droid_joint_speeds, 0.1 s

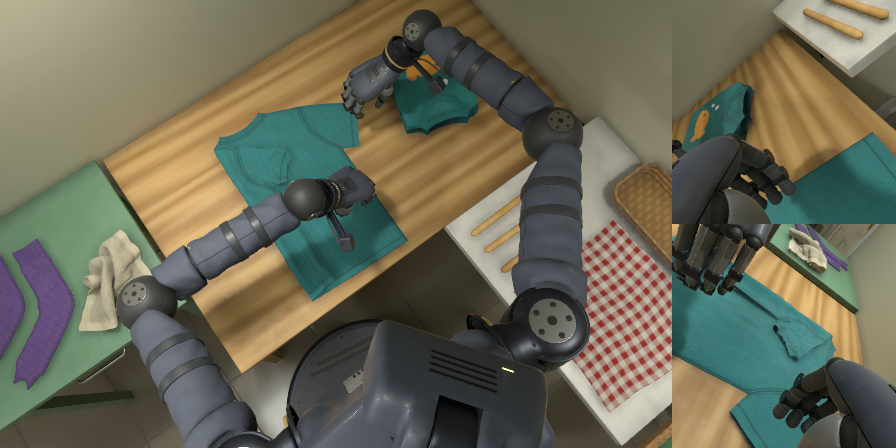R joints 80 40 -89 59 123 -72 -81, 612 -242 904, 0 0 -100, -1 100 0, 29, tips 15 25 124, 21 69 126, 4 69 125, -13 70 122, -28 72 110. L joints 70 16 -87 100 68 -55 5, 431 -116 892, 0 0 -100, -18 98 0, 27, tips 15 -26 124, 21 -68 125, 4 -68 125, -13 -69 122, -27 -71 110. Torso joints 693. Base. Camera 145 68 1990, 23 -12 -96, -43 -90 0

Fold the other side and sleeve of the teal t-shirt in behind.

[0.00, 0.00, 0.00, 0.00, 0.00, 0.00, 0.00, 0.69, 0.000, 0.000, 0.000, 0.000, 0.000, 0.000, 0.000, 0.000, 0.000, 0.000, 0.000, 0.000, 0.000, 0.000, 0.000, -0.07, -0.20, -0.08, 0.11, -0.24, -0.06, 0.24, 0.71, 0.000, 0.000, 0.000, 0.000, 0.000, 0.000, 0.000, 0.000, 0.000, 0.000, 0.000, 0.000, 0.000, 0.000, 0.000, 0.000, 0.000, 0.000, 0.00]
